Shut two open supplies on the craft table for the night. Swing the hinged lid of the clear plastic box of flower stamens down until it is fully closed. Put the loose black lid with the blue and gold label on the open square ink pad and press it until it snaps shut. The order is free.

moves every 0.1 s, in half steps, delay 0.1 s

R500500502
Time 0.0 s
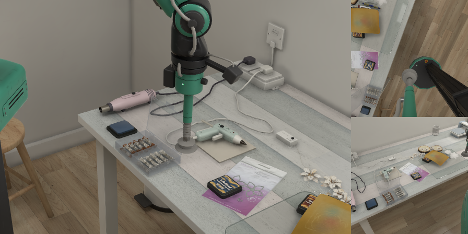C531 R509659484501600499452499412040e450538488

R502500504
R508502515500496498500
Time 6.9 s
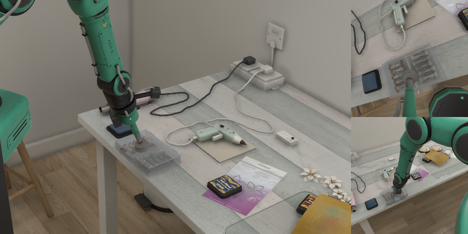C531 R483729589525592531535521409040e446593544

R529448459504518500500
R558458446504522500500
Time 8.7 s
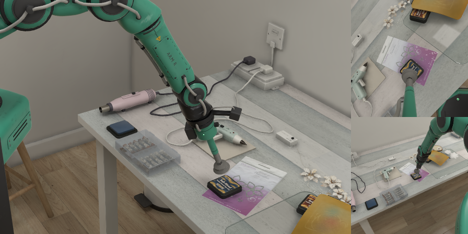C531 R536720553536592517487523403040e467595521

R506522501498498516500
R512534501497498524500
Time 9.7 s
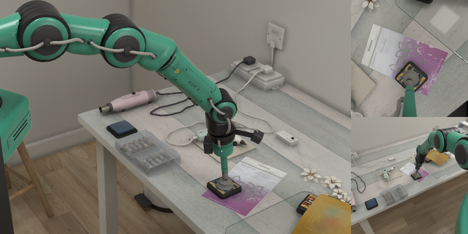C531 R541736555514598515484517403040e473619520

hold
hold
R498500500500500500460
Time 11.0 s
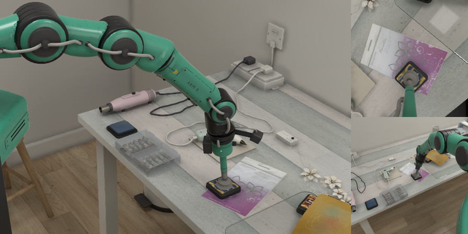C531 R540736555514598514484517403000e473621521

hold
hold
R506504503
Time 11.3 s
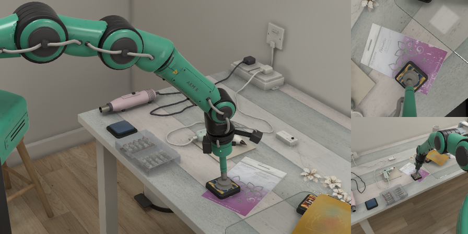C531 R540736555514598514484517403000e473620521

R508504505
R506504505
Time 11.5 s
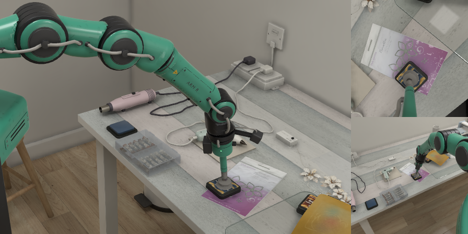C531 R540736555514598514484517403000e473621521

R504504504
hold
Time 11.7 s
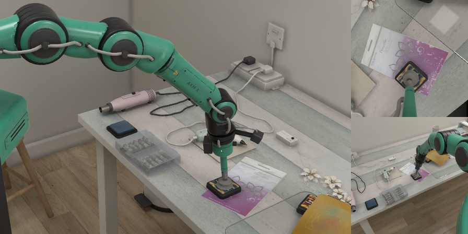C531 R540736555514598515484517403000e473621521

hold
R504482502
R504458502
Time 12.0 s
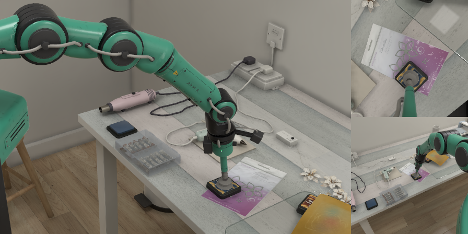C531 R540736555514598514484517403000e473622521

R506446503
R502456502
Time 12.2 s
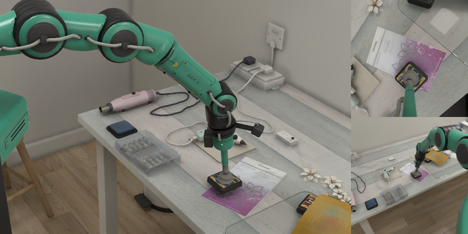C531 R540730555515598515484517403000e473617521

R504474502
hold
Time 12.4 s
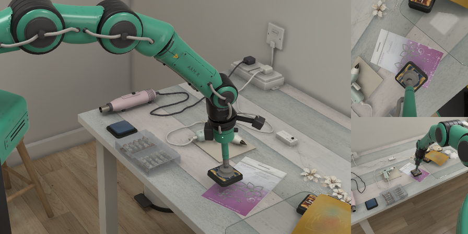C531 R540725555515598515484517403000e473612521

hold
hold
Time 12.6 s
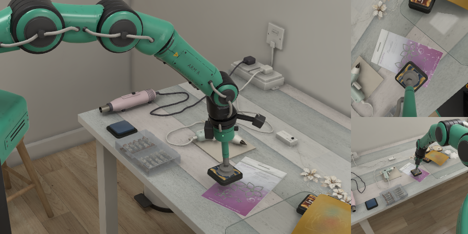C531 R540725555514598514484517403000e473611521

R486494521503500490500
R465484540506500481500
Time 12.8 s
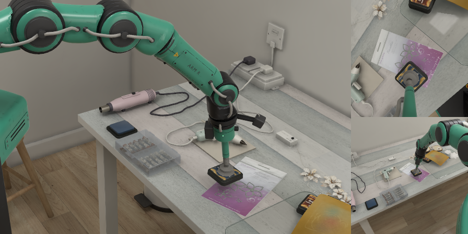C531 R540725555515598515484517403000e473611521

R443478560511500475500
R432478569513500475500
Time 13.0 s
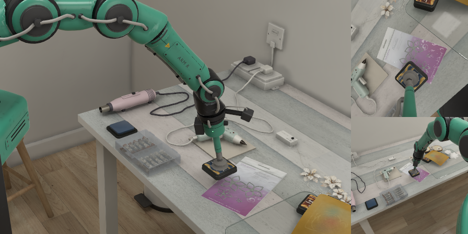C531 R535722561523596517486521403000e470604523

R427482574514500479500
R427486578513500487500
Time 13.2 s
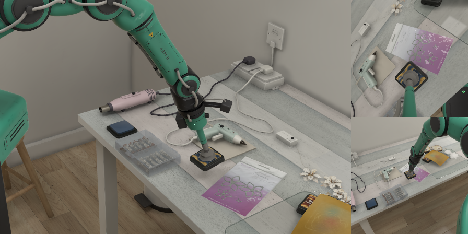C531 R527720568532592522488527404000e465597527

R427494580511498495500
R426498586510498501500
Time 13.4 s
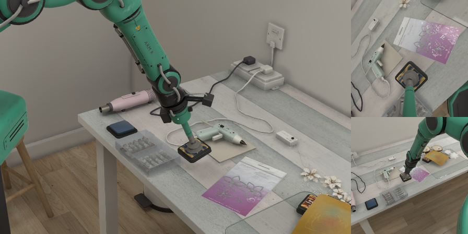C531 R518719576535590526489532406000e460593531

R424500586509498505500
R422500588507498507500
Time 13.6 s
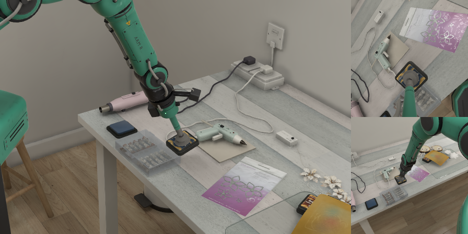C531 R510718584533590529489534407000e456592535

R424500588507496507500
R422502588507496507500
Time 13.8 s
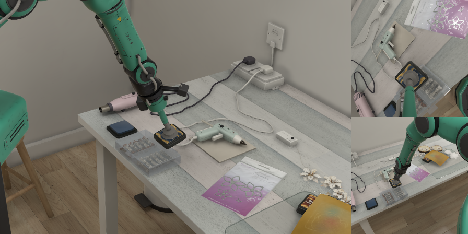C531 R501718592530590532489536407000e452591539

R422504586503498508500
R422504586499498510500e457504543
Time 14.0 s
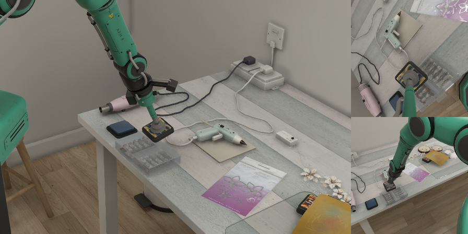C531 R493719600527590534489538408000e448592543

R422510586491498511500
R422514582485500512500
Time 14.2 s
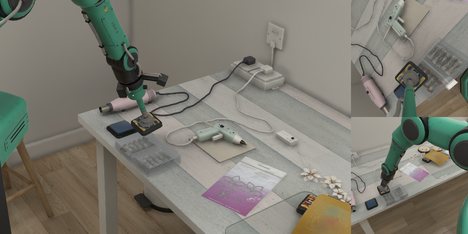C531 R484719609523592532489536407000e444593548

R429522577478502514500
R436530567477502511500
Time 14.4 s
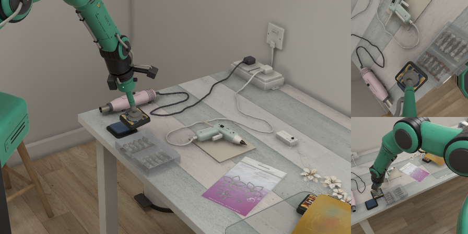C531 R475721618519595525487528405000e439596553

R459540544483500506500
R484544520494500503500
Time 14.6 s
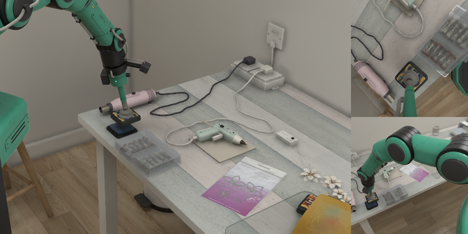C531 R469724624515598516486519403000e435604559

R497534506
R502516502
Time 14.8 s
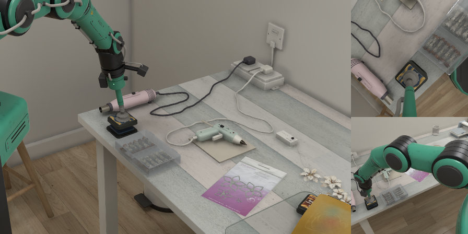C531 R467729626514598514485516402000e433611560

R502508500
R502506502500500498500
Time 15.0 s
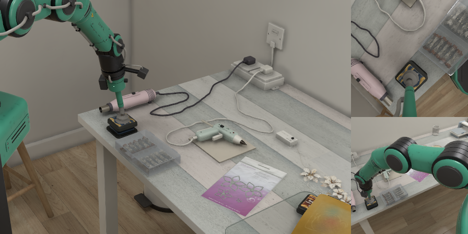C531 R467730625514598515485517403000e433612560

hold
hold
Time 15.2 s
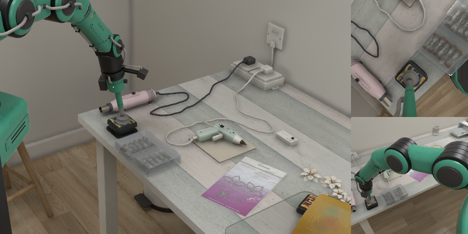C531 R467730625514598514485516402000e433613561

R502506504
R501512506
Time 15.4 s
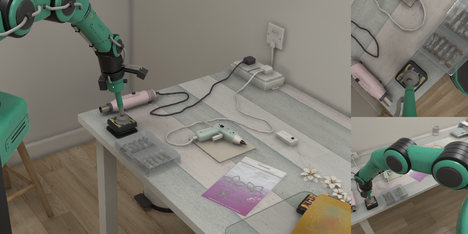C531 R467730626514598514485516402000e433613561

R502516504
R502516502
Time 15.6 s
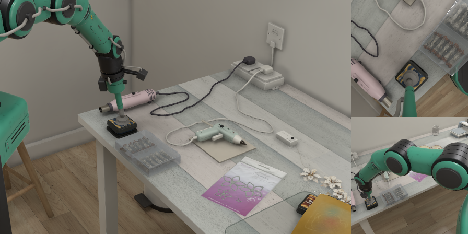C531 R467732626514598514485516402000e433614561

R502514502
R504512502
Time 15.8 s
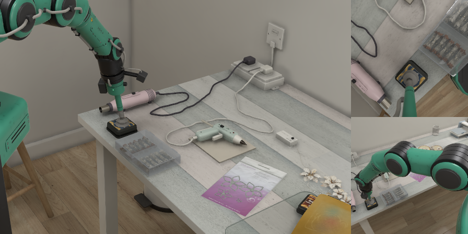C531 R467733626514598514485516402000e433616561

R504512504
R504514502
